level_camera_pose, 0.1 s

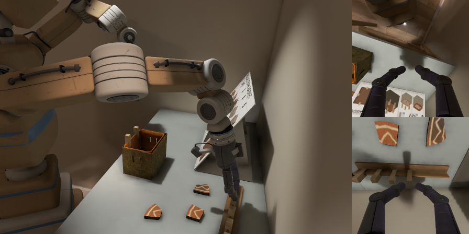R 178 420 480, 32 94 -12, 35 0 94, 21, tips 0 -19 146, 0 19 147. L -139 332 914, 14 99 5, -14 -3 99, 20, tips 0 19 146, 0 -18 146. Base. Camera 495, 2 41 91, 100 -6 0
R544605370532594488535500594021t500500500i500500500 L465583479514599505486497599020t500500500i500500500 B500500500

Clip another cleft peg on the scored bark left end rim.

R545608370532594488535500594019t500503500i500498500 L465583478514599505486497599020
